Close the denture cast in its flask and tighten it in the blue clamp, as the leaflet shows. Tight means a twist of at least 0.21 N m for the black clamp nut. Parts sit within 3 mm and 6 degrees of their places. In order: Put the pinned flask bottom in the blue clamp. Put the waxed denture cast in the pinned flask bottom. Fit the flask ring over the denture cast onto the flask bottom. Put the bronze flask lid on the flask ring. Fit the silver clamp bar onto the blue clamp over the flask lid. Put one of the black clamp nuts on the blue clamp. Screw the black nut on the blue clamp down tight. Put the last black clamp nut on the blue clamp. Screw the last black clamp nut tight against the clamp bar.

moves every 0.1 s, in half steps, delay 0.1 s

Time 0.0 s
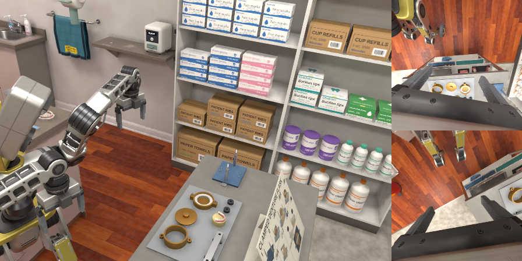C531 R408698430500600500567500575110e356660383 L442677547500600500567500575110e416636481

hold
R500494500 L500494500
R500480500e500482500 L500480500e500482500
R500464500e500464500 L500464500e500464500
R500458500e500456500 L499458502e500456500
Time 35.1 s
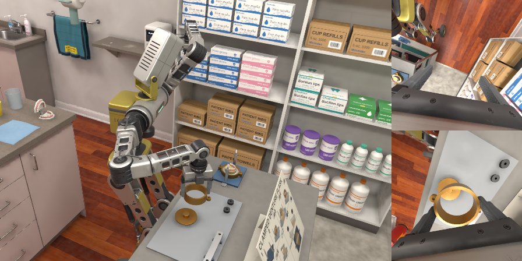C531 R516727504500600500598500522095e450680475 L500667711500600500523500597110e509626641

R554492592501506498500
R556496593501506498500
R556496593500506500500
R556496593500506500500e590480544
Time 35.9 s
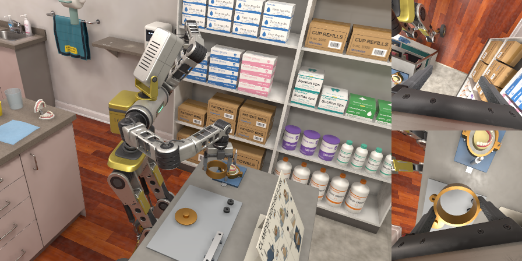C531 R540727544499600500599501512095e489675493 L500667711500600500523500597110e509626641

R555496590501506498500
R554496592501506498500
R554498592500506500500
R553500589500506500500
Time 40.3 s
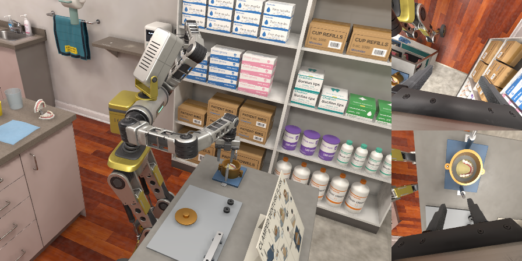C531 R547731559500600500600500493050e501675507 L500667711500600500523500597110e509627641

R439502411500514500500
R439502411500514500500
R438502413499514502500e417502437
R438504413499512502500e411504443
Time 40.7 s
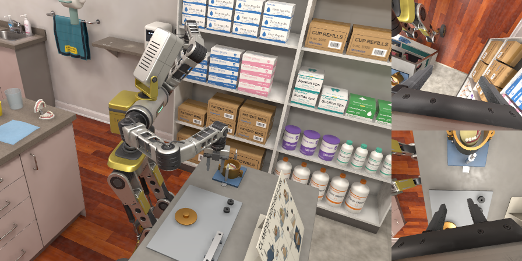C531 R534731540501600500598499482050e485676490 L500667711500600500523500597110e509627641

R438508413499512502500e408508451
R438512413499514502500
R438512413500514500500
R438518413500512500500
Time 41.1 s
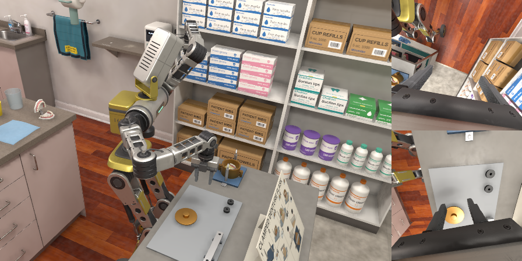C531 R520733521500600500596500473050e465678479 L500667711500600500523500597110e509627641

R441526417499512502500
R447538423499512502500
R452548433499510502500
R469550455500506500500
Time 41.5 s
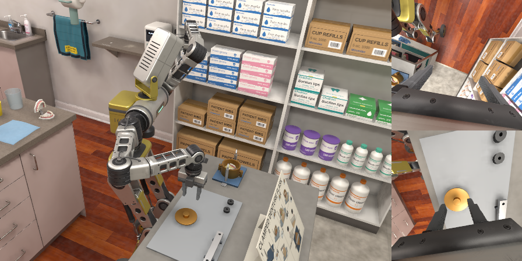C531 R508739504500600500593500464050e444683475 L500667711500600500523500597110e509627641

R485548479500504500500
R495530492
hold
R500500500
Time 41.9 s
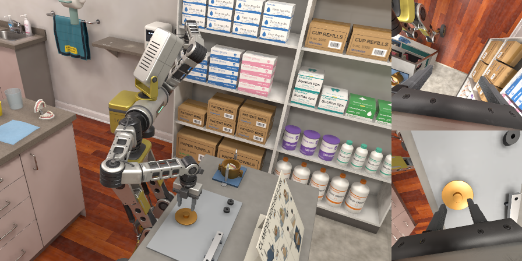C531 R504747499500600500592500462050e437686475 L500667711500600500523500597110e509627641

hold
R502504501
R502520501
R503538499
R503542499
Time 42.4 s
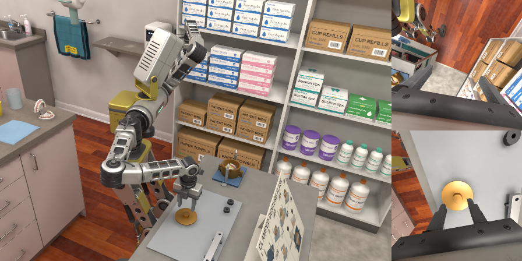C531 R505750499500600500592500462050e438686474 L500667711500600500523500597110e509627641

R502538501
R500532500
R500526500
R500516500
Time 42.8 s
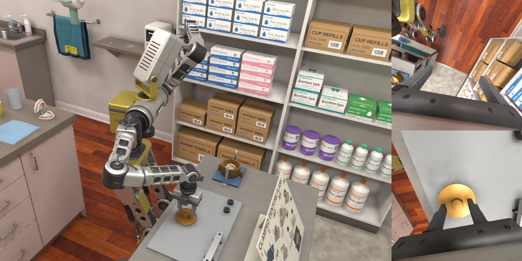C531 R505758499500600500592500462050e439687474 L500667711500600500523500597110e509627641

hold
hold
R500498500500500500465
hold
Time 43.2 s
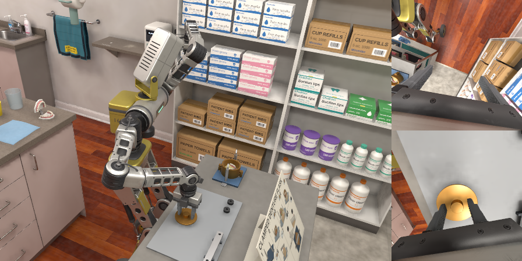C531 R505760499500600500592500462050e439688474 L500667711500600500523500597110e509627641

hold
hold
hold
hold
R500468500
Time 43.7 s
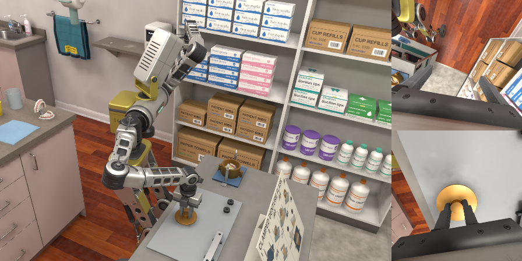C531 R505760499500600500592500462027e439687474 L500667711500600500523500597110e509627641

R501434503
R511408513
R518398528e521478501
R533408546e546472502
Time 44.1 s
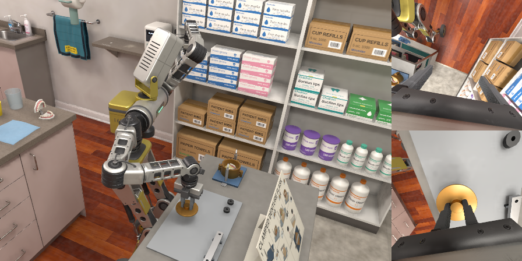C531 R507743502500600500592500462027e440685474 L500667711500600500523500597110e509626641

R544424562e570470505
R553444575
R559458580
R559472583
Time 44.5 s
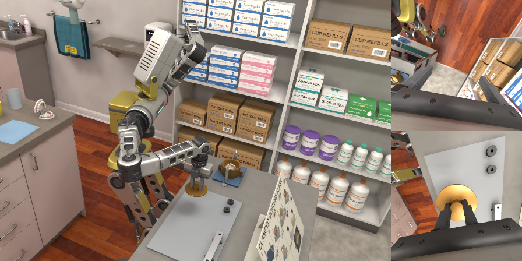C531 R516731515500600500592500462027e452680476 L500667711500600500523500597110e509627641

R560478586
R561484589
R561490589e592478552
R562494587
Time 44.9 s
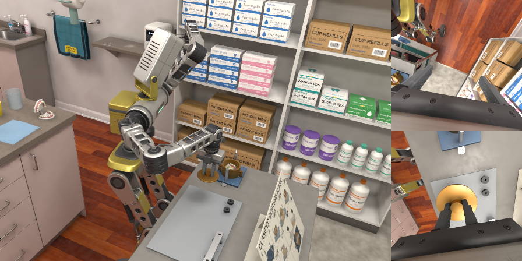C531 R529728533499600500592500462027e474676483 L500667711500600500523500597110e509627641

R562494587
R562496587
R562496587
R560496586
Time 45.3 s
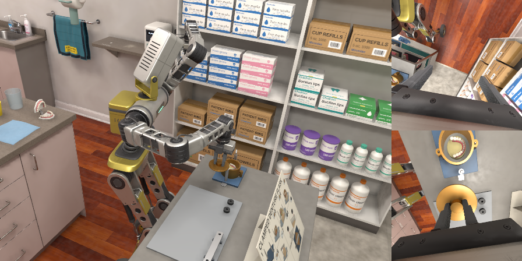C531 R542728552499600500592501462027e492673497 L500667711500600500523500597110e509627641

R560496586
R561500584
R557508579
R543518559
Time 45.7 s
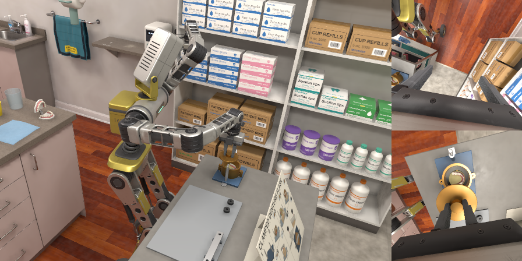C531 R557729573499600500592501462027e508674520 L500667711500600500523500597110e509627641

R527528536
R512540515
R505546503
R501540498
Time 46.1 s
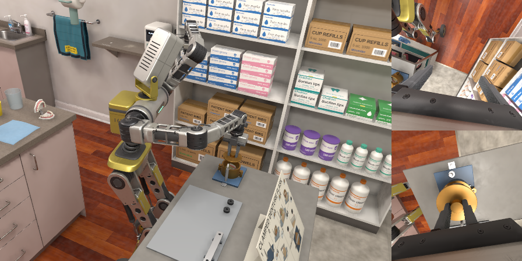C531 R561736579500600500592500462027e511678526 L500667711500600500523500597110e509627641

R498528499
R498516499
R501508498
R501502498
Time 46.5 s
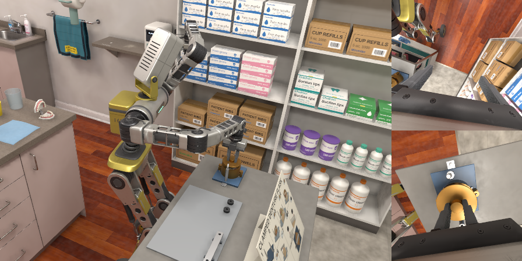C531 R561743578500600500592500462027e511682526 L500667711500600500523500597110e509627641

hold
hold
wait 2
R499500502
R499506502
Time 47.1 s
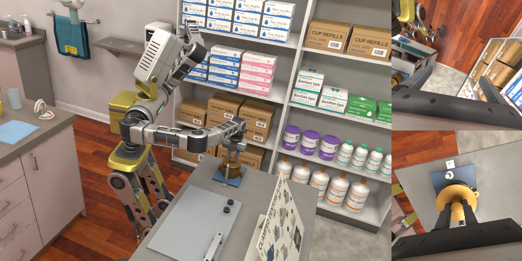C531 R561744578500600500592500462027e511682526 L500667711500600500523500597110e509627641

R499512502
R500512500
R500506500
hold
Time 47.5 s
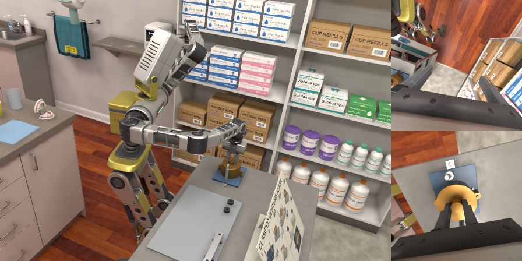C531 R561746578500600500592500462027e511683526 L500667711500600500523500597110e509627641

R500498500
hold
R498502499500500500515
hold
hold
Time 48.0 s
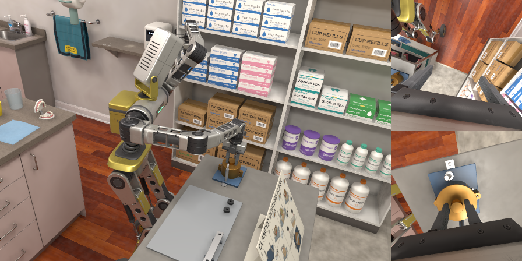C531 R561747578500600500592500462042e512684526 L500667711500600500523500597110e509627641

R500500500
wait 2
R500470500
R500442500e497464498
R499436494
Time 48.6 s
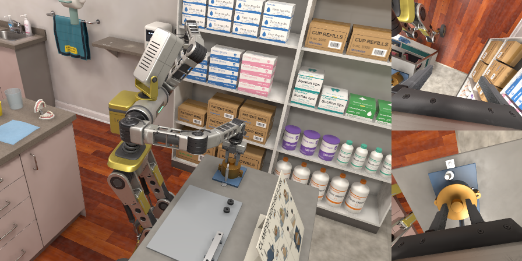C531 R561744578500600500592500462042e511683526 L500667711500600500523500597110e509627641

R495448485
R488462458
R485472430500500500506
R479486408
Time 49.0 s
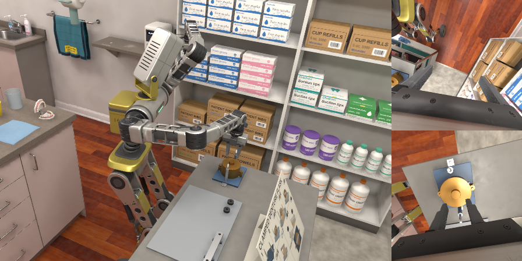C531 R559732572500600500592500462042e508675518 L500667712500600500523500597110e509626641

R476494401
R476498398
R476500398
R475500395
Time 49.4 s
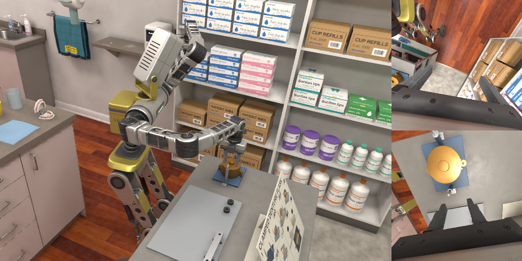C531 R555731553500600500592500462048e500675506 L500667711500600500523500597110e509626641

R475500395500502500500
R476500398
R476500398e444498454
R476502398
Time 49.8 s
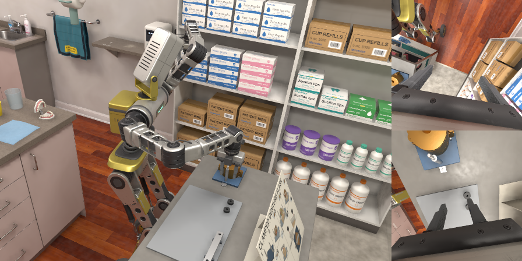C531 R549731531501600500592499461048e488677492 L500667711500600500523500597110e509626641

R476500398
R476502398
R476502398
R476504398499502502500
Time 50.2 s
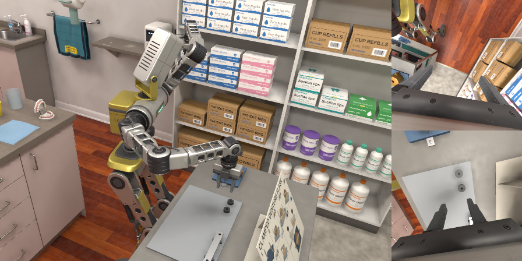C531 R544731509500600500592500461048e476677484 L500667711500600500523500597110e509627641

R476508398
R477510399
R477514399
R477518399
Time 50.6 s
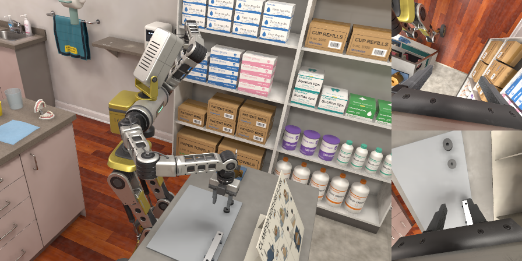C531 R538732487500600500592500460048e467680479 L500667711500600500523500597110e509627641

R476526401
R478536409e486504496
R482548423500502500500e494506499
R489550449e500514500
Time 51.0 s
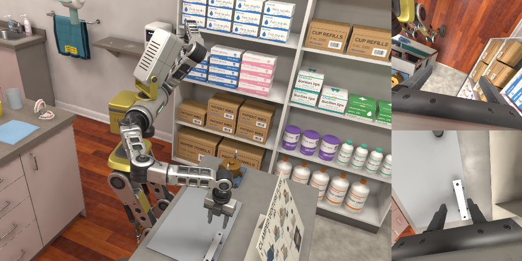C531 R533738465499600500592501460048e462682478 L500667711500600500523500597110e509627641

R494548475
R500528493498500499500
hold
hold
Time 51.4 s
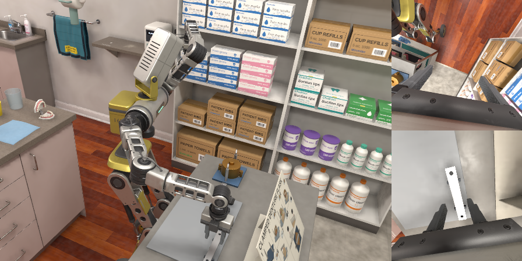C531 R532747458500600500591500459048e463684478 L500667711500600500523500597110e509627641

R500500500
R500504500
R500520500
R502538501
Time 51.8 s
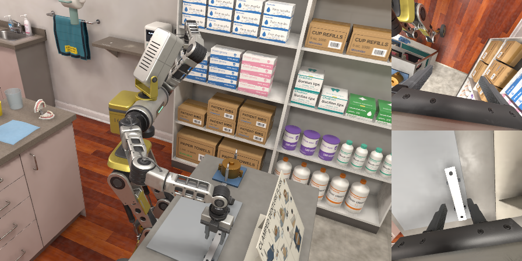C531 R532749458500600500591500459048e463685478 L500667712500600500523500597110e509627641

R502542501
R502538501
R500532500
R500528500
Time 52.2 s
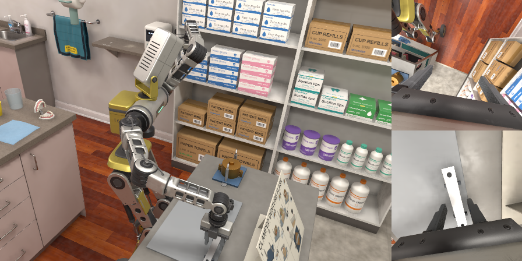C531 R532758458500600500591500459048e464688478 L500667711500600500523500597110e509627641

R500516500
hold
hold
R500498500500500500466
R500500500
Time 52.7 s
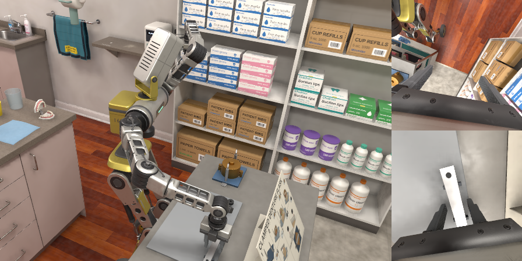C531 R532760458500600500591500459048e464689478 L500667711500600500523500597110e509627641

R500500500
hold
hold
hold
R500468500
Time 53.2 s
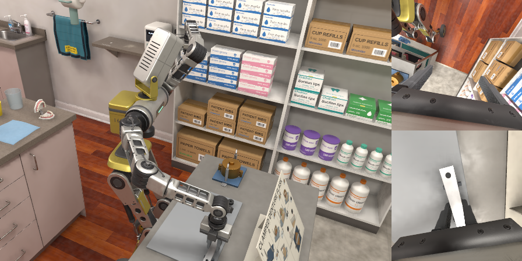C531 R532760458500600500591500459025e464689478 L500667711500600500523500597110e509627641

R501432503
R506404513
R507398528
R514406553
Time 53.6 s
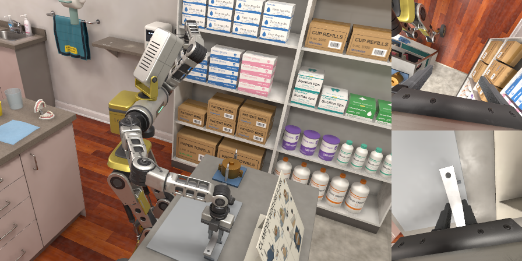C531 R533742461500600500591500459025e462683478 L500667711500600500523500597110e509627641

R517424576
R521444592
R524458599
R526470603e528480512
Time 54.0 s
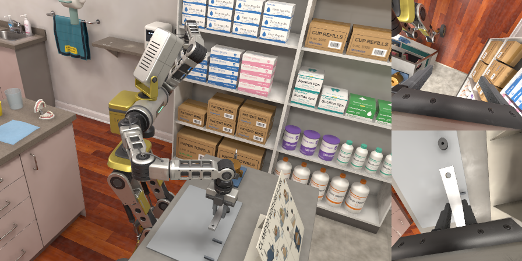C531 R537729480500600500591500459026e465679479 L500667711500600500523500597110e509627641

R527478606e533480515
R526484607
R524490606
R524494606
